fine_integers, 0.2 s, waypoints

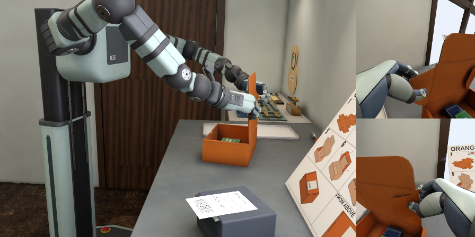R 598 -71 168, 9 81 -58, 99 -5 9, 0, tips 12 35 102, 19 47 104, 3 48 102, -11 48 102. L 597 135 160, 12 -82 -56, -98 -2 -18, 21, tips 13 -23 104, 18 -55 105, 4 -56 105, -10 -55 102. Base. Camera 737 -1059 390, -33 91 -25, 94 34 1
59834,-7075,16810,-16769,-16750,-9589,0,1233,3533,10249,1899,4699,10392,349,4786,10228,-1078,4849,10158,59730,13504,15983,16228,-17441,10394,2072,1259,-2251,10419,1755,-5531,10510,351,-5634,10492,-1003,-5476,10216,0,0,0

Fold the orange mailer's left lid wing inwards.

59879,-7130,16534,-16819,-16747,-9510,0,1194,5733,9071,1703,3403,9795,413,3695,9473,-1006,4285,9900,59753,13603,15992,16234,-17438,10352,1188,1302,-2741,10316,1755,-5245,10460,351,-5455,10442,-1003,-5180,10217,-8,-25,-1
